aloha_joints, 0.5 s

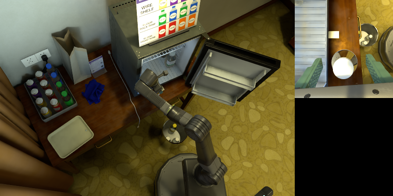R joints -46 41 50 -21 95 -74, 565 318 967, 18 -33 -93, -87 -49 0, 77. Torso joints 270. Base. Camera -70 536 2343, 38 -10 -92, -6 -99 9
[-0.799, 0.713, 0.873, -0.367, 1.665, -1.293, 0.70, 0.270, 0.000, 0.000, 0.000]

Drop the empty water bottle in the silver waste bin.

[-0.801, 0.710, 0.879, -0.368, 1.659, -1.290, 0.24, 0.270, 0.000, 0.000, 0.000]
